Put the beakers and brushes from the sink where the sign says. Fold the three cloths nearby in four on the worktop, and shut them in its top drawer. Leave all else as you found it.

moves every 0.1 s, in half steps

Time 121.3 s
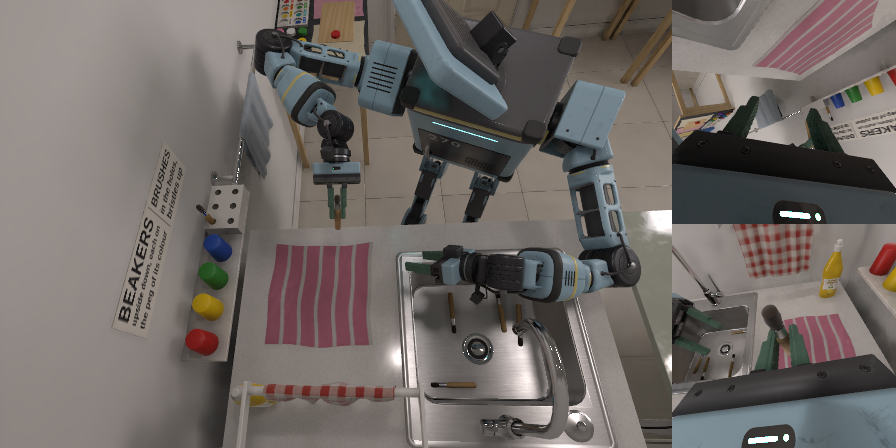C563 R485700353493544411400491504015e449671468 L535725334423554535436444448068e647727325

R436492521503534497500 L529536488469514500500
R436490521501534496500 L527536489470516498500
R436490521501534496500e498510510 L524534491473518494500
R436490523503534497500e498506510 L522534490473518494500
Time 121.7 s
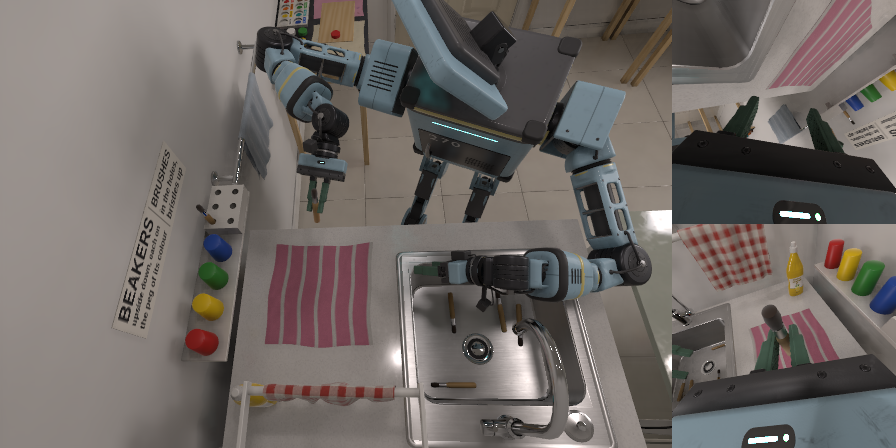C563 R472698358472546416404494528015e449673471 L541733332428562531430435469068e652727325

R438492524503534495500 L521534488473518494500
R440492524501532496500 L523534488475520493500
R438492524501532496500 L523532488475520493500
R433494525501534496500 L521534490473520494500
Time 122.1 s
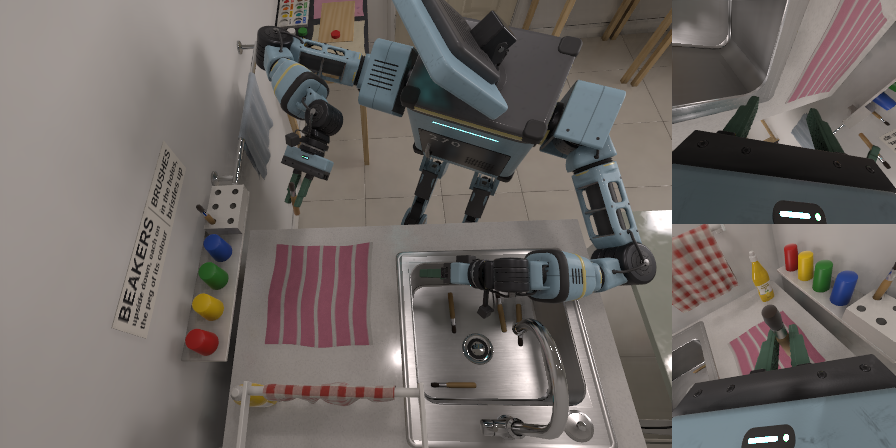C563 R458696363455549425414497550015e449673473 L546740329436572527424435492068e653726325

R431498526503534495500 L521534490473518494500
R429498526503534497500 L521534488473518492500
R427500525501532496500 L523534488475520493500
R425502525501532496500 L521532488475520495500
